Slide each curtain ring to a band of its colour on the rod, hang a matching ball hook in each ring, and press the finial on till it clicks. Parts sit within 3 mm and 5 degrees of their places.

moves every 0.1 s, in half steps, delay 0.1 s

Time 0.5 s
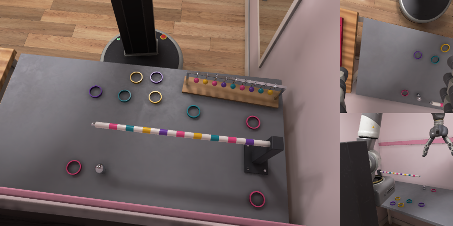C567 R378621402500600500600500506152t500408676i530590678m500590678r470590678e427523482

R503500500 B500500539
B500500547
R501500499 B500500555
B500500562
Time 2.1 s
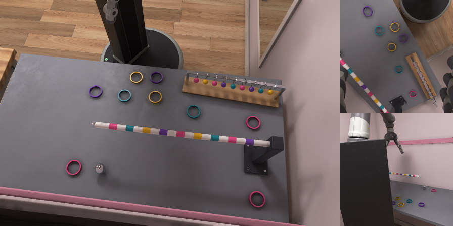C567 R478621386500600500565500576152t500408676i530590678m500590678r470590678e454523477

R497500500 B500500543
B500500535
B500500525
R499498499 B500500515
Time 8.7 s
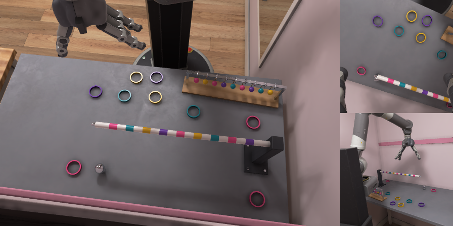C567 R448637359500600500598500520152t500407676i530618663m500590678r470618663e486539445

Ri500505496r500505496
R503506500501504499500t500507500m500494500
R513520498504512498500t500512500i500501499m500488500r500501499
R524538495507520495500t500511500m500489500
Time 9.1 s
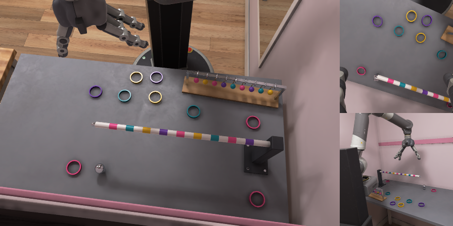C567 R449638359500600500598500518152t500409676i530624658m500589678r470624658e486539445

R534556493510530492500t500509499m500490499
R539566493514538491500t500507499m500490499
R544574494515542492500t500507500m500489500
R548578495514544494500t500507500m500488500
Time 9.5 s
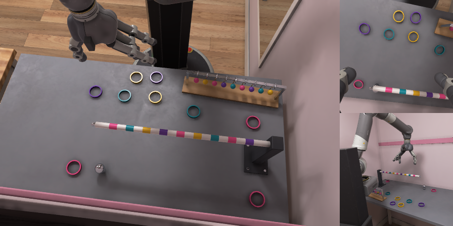C567 R457651357507599509599494492125t500423676i530625657m500571678r470625657e479543435

R548578498514544497500t500507500m500488500
R545576504514546499500t500507500m500488500
R546574506514546502500t500508499m500488500
R546570512514546505500t500508499m500488500
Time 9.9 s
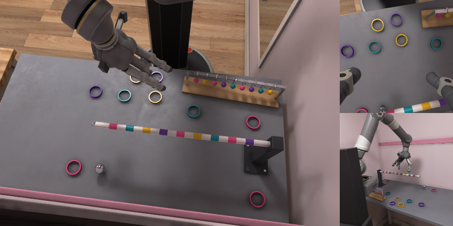C567 R466667357513598516592494461105t500430676i530625657m500559678r470625657e475547428

R545568514513544509500t500509500m500489500
R540566518513544512500t500509500m500495500
R539562519513544515500t500510500m500496500
R539560522514542518500t500510500
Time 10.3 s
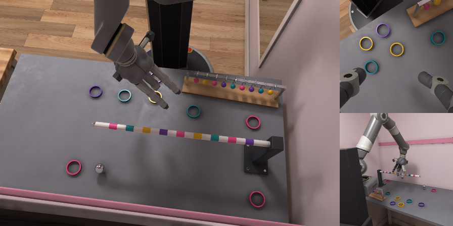C567 R476683360513597523573506431084t500439676i530625657m500546678r470625657e476551419

R535558524514542518500t500510500
R532558524512542519500t500502500m500496500
R528556526514542521500t500514498i500497503m500477495r500497503
R525554526512542522500t500505500i500500499m500501500r500500499e518524460
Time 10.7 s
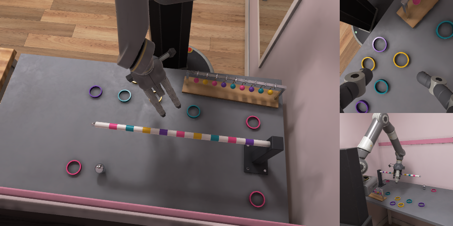C567 R484696365509595530544523413071t500449676i530625657m500544678r470625657e480555409

R522554526511540524500t500503500i500500499m500506501r500500499
R518552525510540522500
R515548525508540524500
R513544528508540527500i500501500r500501500
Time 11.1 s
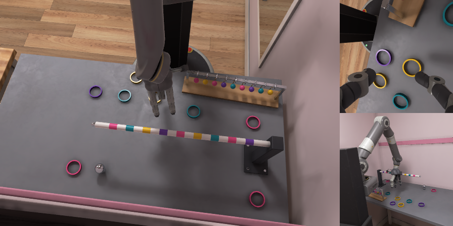C567 R489708371503593537510536407065t500454676i530624657m500542678r470624657e485561400

R510542528506538529500i500500501r500500501
R504540525501536531500i500500501r500500501
R501536525500536533500
R498532526499536534500
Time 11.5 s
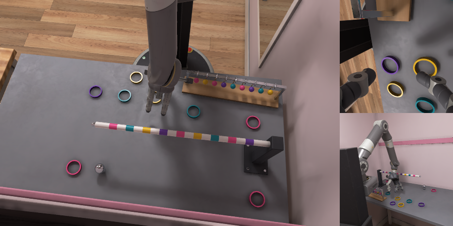C567 R490719378493591542469538413066t500454676i530625657m500544678r470625657e497568391

R497528524496532534500i500501499r500501499
R494526524495530536500
R491522522495530538500
R491520522493528537500
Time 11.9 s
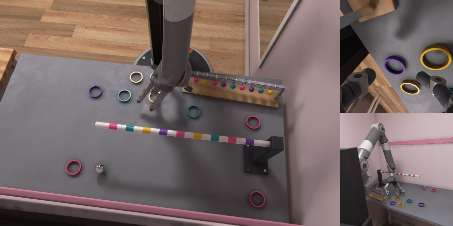C567 R489725384480588543439523424066t500454676i530623658m500544678r470623658e511573387

R491518519493526534500
R491516519494522530500
R494512513495516523500
R496508507496510516500
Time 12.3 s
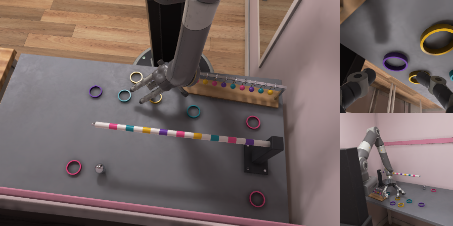C567 R487729388468584544423505436066t500454676i530623658m500544678r470623658e522577385

R499504504
hold
hold
R492516509
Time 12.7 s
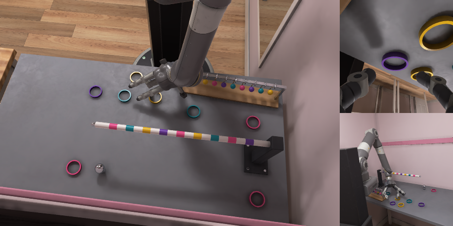C567 R486730389464582544420498439066t500454676i530623658m500544678r470623658e526579385

R487534518
R484540521501500501500
R487536518
R492522512
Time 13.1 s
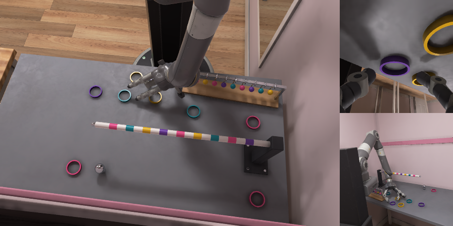C567 R484736392464582545421498439066t500454676i530623658m500544678r470623658e526584382

hold
hold
Rt500505500i500501499m500495500r500501499
hold
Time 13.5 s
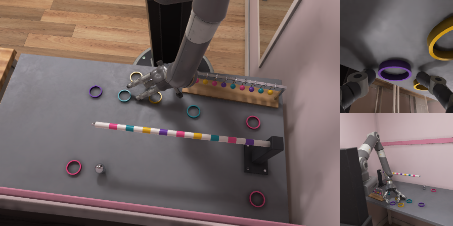C567 R483738393464582545420499439066t500454676i530623658m500544678r470623658e526587380

Rm500495500
Rt500505500i500502498m500495500r500502498
Rt500505500m500495500
Rm500495500
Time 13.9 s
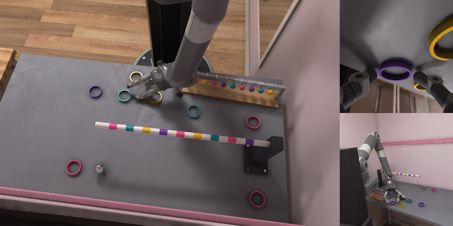C567 R483738393464582545420499439059t500456676i530623659m500538678r470623659e526587380

Rt500505500m500495500
Rt500505500m500495500
Rt500501500m500498499
Rt500504499i500500499m500494498r500500499
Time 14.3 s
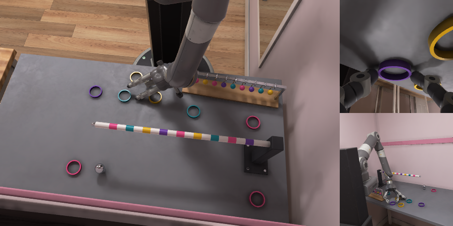C567 R483738393464582546420499439052t500458676i530622659m500533679r470622659e526587380

R497488497497498500500i500497503r500497503
R491464495494498500500i500495504r500495504
R471450490489492498500t500505499i500496503r500496503
R440456480478482494500
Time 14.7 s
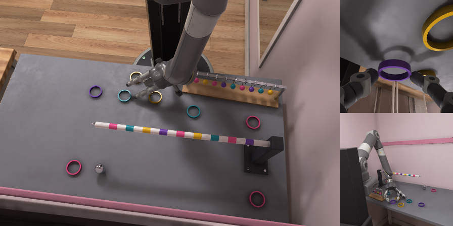C567 R481733392464583542422498438051t500458676i530617663m500533678r470617663e525583382

R414466470470476491500i500495503r500495503
R403468463464474489500t500504500i500495503r500495503
R401466464461472489500i500495504r500495504
R401464466461472489500i500494504r500494504
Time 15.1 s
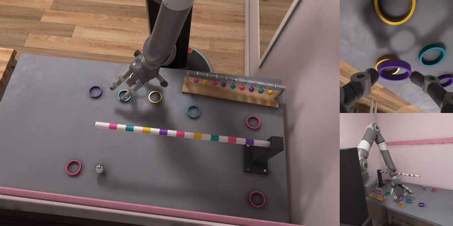C567 R462726385466593515433487426051t500459676i530611667m500533678r470611667e517570390

R404466466463472490500i500496502r500496502
R408470465461470492500i500501499r500501499e415478525
R415472463460470491500i500499500r500499500e413488521
R425474464461470489500
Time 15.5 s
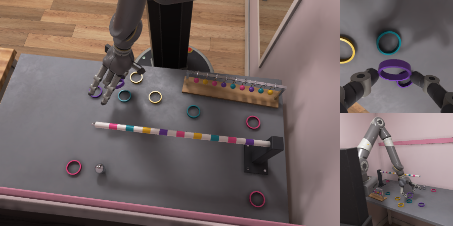C567 R440718375475594476451466419051t500459676i530609669m500533678r470609669e494561398

R435476465463468490500
R442480466463468490500
R452482467464468492500
R460486466463468493500
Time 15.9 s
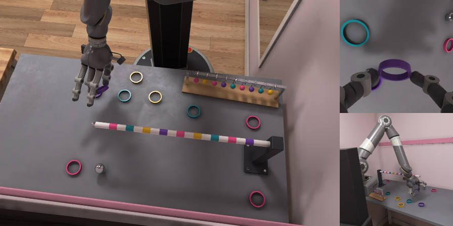C567 R428713368488586451466450421051t500459676i530606671m500533678r470606670e478562402

R469490466461468492500
R474490469463466490500
R480492468464466492500
R481494467463466493500
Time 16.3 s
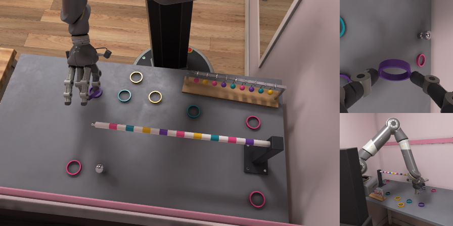C567 R422710360508570429482431430051t500459676i530606670m500533678r470606670e458570405

R483494465463466493500
R483494465464466492500e423570516
R486490462464466492500e430572515
R488486457466466490500
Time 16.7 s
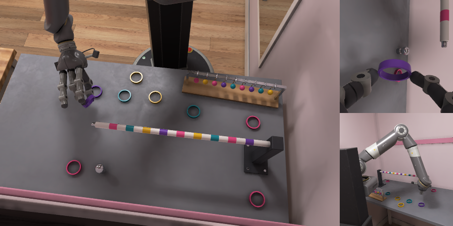C567 R419707351535545418495413451051t500459676i530606670m500533678r470606670e437587409

R489480447467466489500
R494474435471464487500
R502464426477462487500
R508458423482466487500
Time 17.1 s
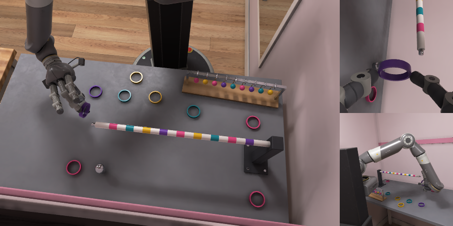C567 R418702340558525422498405468051t500459676i530606670m500533678r470606670e428599411

R511458429488472489500
R512466443494480492500
R510476463497488494500
hold
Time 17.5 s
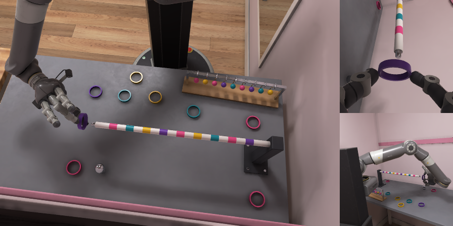C567 R421694326574515434497404474051t500459676i530606670m500533678r470606670e425610410

R501498499499500499500
R500500500
hold
R513500498
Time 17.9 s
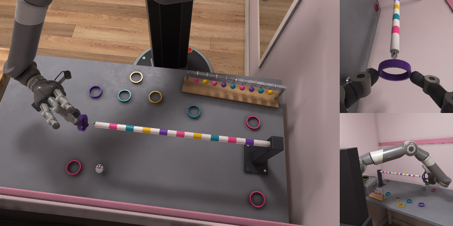C567 R421693325575514435496403475051t500459676i530606670m500533678r470606670e425611409

R538502494501498501500
R566502490500498503500
R590500487
R604500490
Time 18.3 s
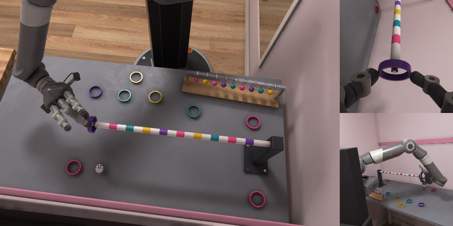C567 R432693323575515435497403475051t500459676i530606670m500533678r470606670e429608406

R613500489
R615500486
R615498486e555464466
R617498487
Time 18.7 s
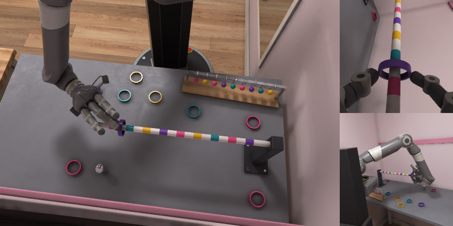C567 R457693320575515435497403475051t500459676i530606670m500533678r470606670e438598400

R618500486
R618500486
R617500487
R617498487
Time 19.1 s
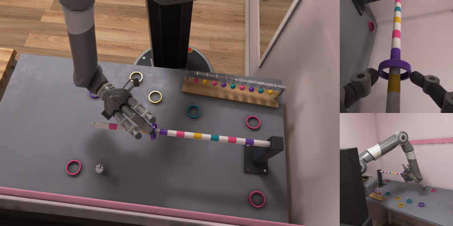C567 R483693317575515435497403475051t500459676i530606670m500533678r470606670e450592393

R615500486
R615500486e558488472
R617500487
R617500487
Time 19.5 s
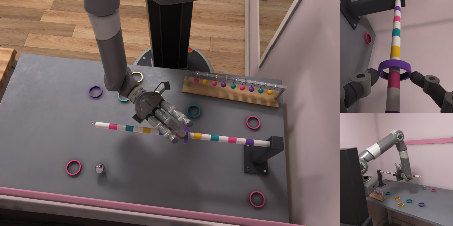C567 R509693314575515436497403475051t500459676i530606670m500533678r470606670e461589387

R615498486
R615498486
R617500487
R610504489e558504477
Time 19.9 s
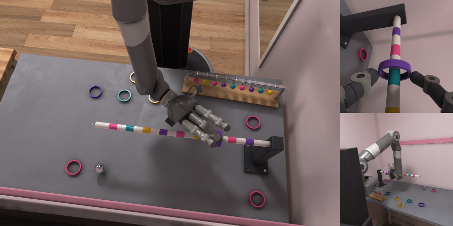C567 R536693311575515436497403475051t500459676i530606670m500533678r470606670e473588382

R596508493
R572514495
R544516499
R520514502
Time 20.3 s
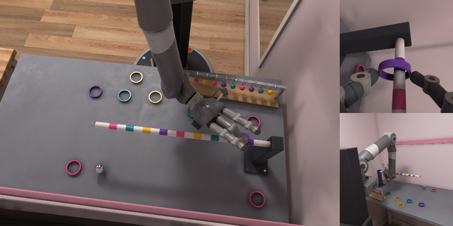C567 R555695309575515436497403475051t500459676i530606670m500533678r470606670e484591377

R509506502
hold
hold
hold
Rt500502500m500497500
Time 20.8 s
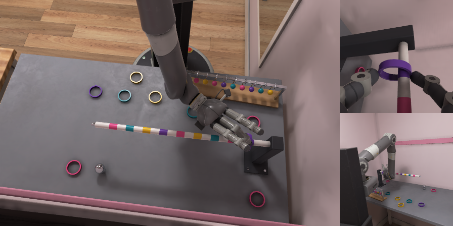C567 R556697309575515435497403474052t500459676i530606670m500534678r470606670e485592376

Rt500501500m500499500
Rt500498500m500501500
Rt500497500m500503500
Rt500496500m500504500
Rt500494500i500505497m500509500r500505497
Rt500497500i500512492r500512492
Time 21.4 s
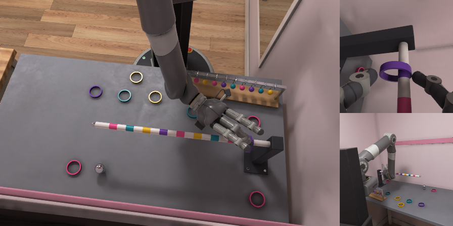C567 R556697309575515436497403474058t500456676i530606670m500537678r470606670e485592376

Ri500513491r500513491
R499500499i500512491r500512491
Ri500508494r500508494
R495500514i500505496r500505496
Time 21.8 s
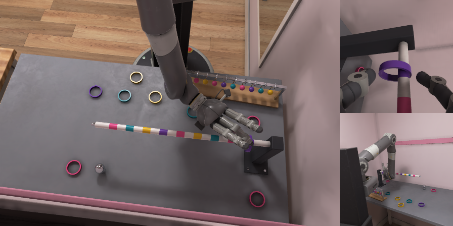C567 R556697309575515436497403475067t500454676i530620660m500544678r470620660e485592376

R492500539
R474500552500496508500i500501499r500501499
R449504556501490520500i500502498r500502498
R423506555498486528500
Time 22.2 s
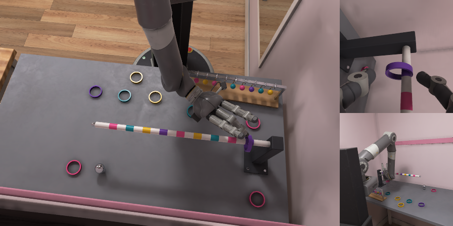C567 R550697320576521438505403474067t500454676i530623659m500544678r470623659e483587380

R406508550497484536500e509440535
R397508544499482540500i500503497r500503497e514442535
R396508540498480538500e509450532
R394508536496480537500
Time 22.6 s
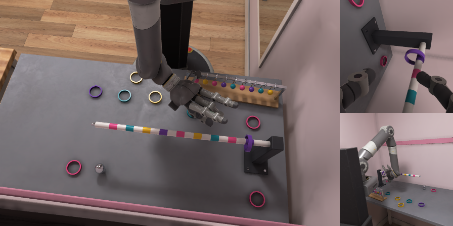C567 R531699329575538446531407478067t500454676i530623659m500544678r470623659e484578385

R391508533496480534500
R391506531493480531500
R390508529491480530500
R388508525491480527500
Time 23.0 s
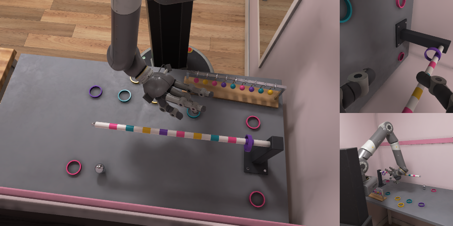C567 R505701338570555455558419491067t500454676i530622659m500544678r470622659e482571391

R386508524491480524500
R388508522490478523500
R388508519490478520500e471520496
R387510514488480519500e469524493
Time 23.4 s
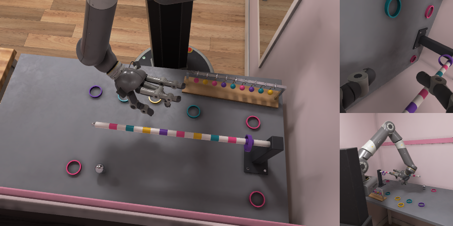C567 R480703343567563461571430508067t500454676i530622659m500544678r470622659e476573392

R387512508487480520500e464528492
R388514501487480520500
R389518491487482520500
R391522480487484523500
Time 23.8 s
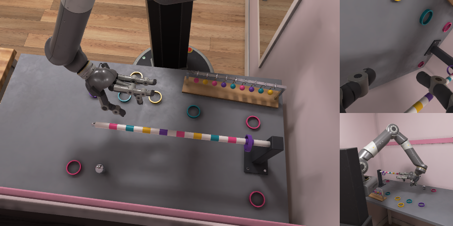C567 R458706344564568464577441524067t500454676i530622659m500544678r470622659e470578390

R397526468487484523500
R403530458487486523500
R410534448486490525500
R415536439486492525500
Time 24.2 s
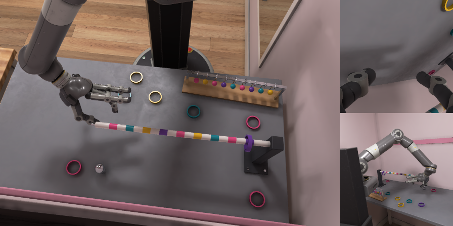C567 R432713335554576464582460541067t500454676i530622659m500544678r470622659e459592387

R423536430486492525500
R429538424486494525500
R433540420486496525500
R435540419485498522500
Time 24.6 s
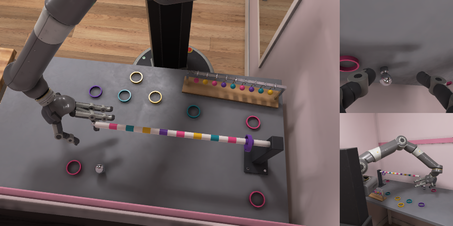C567 R415722319543580459584480550067t500454676i530622659m500544678r470622659e455606383

R440540421485496522500
R447536430487498520500
R459526444491500516500
R473516464493500510500
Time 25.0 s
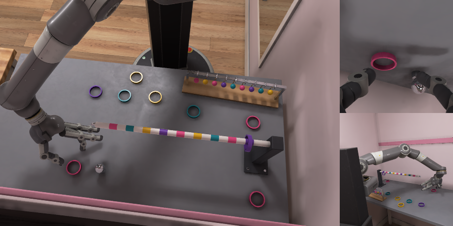C567 R404729305535582454584494553067t500454676i530622659m500544678r470622659e451619382

R489506485
hold
hold
hold
